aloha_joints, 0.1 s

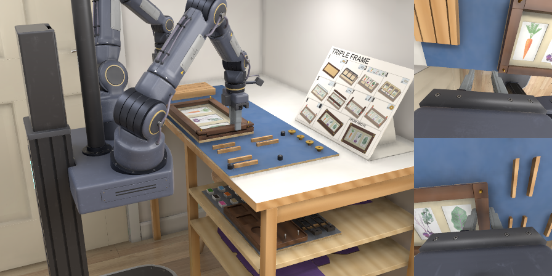R joints -34 52 -3 89 -19 51 46, 453 43 49, 0 0 -100, 0 -100 0, 27. L joints 16 10 -21 106 -15 53 -28, 341 451 121, 0 0 -100, 0 -100 0, 39. Torso joints 474. Camera -257 -1450 653, 35 86 -37, 92 -38 -3
[0.281, 0.183, -0.366, 1.848, -0.267, 0.927, -0.492, 0.35, -0.588, 0.916, -0.044, 1.556, -0.335, 0.887, 0.798, 0.25, 0.474]

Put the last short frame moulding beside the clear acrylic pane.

[0.280, 0.182, -0.366, 1.848, -0.267, 0.928, -0.491, 0.35, -0.588, 0.923, -0.048, 1.565, -0.344, 0.868, 0.796, 0.00, 0.474]
